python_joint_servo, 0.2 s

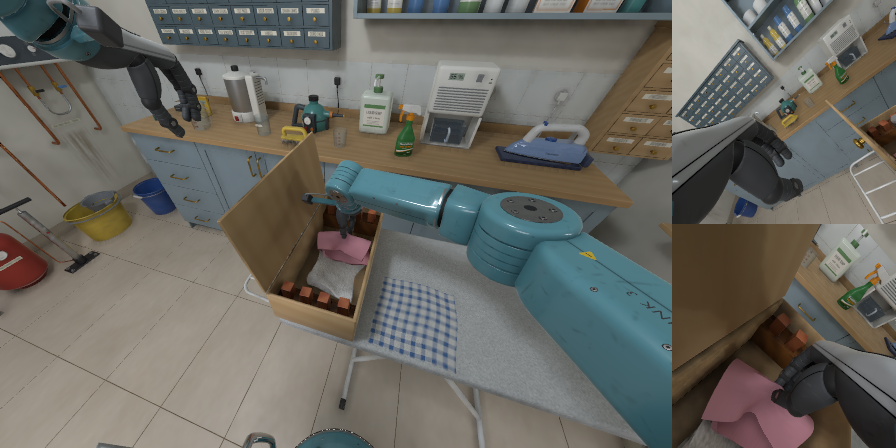R joints 89 -3 -95 55 62 -74 76, 589 28 939, -19 4 -98, 96 -20 -19, 0, tips 16 42 123, 21 58 124, 5 56 124. L joints 106 61 -60 113 72 -92 46, 501 295 1268, 21 0 -98, -98 0 -21, 30, tips 15 -24 124, 21 -69 126, 4 -69 126. Torso joints 334. Base. Head 6 43. Camera 141 8 1395, 73 7 -68, 10 -99 0
right.servo_j([1.547, -0.057, -1.665, 0.957, 1.074, -1.292, 1.327])
right.gripper.move(0.000)
right.move_thumb(0.016, 0.042, 0.123)
right.move_index(0.021, 0.058, 0.124)
right.move_middle(0.005, 0.056, 0.124)
left.servo_j([1.850, 1.072, -1.045, 1.967, 1.255, -1.604, 0.810])
left.gripper.move(0.030)
left.move_thumb(0.015, -0.024, 0.124)
left.move_index(0.021, -0.069, 0.126)
left.move_middle(0.004, -0.069, 0.126)
torso.move(0.334)
base.move(0.000, 0.000, 0.000)
head.move(0.101, 0.752)

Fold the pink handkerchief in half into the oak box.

right.servo_j([1.510, -0.048, -1.647, 0.999, 0.937, -1.290, 1.382])
right.move_thumb(0.018, 0.060, 0.114)
right.move_index(0.020, 0.046, 0.120)
right.move_middle(0.005, 0.052, 0.122)
left.move_middle(0.004, -0.070, 0.126)
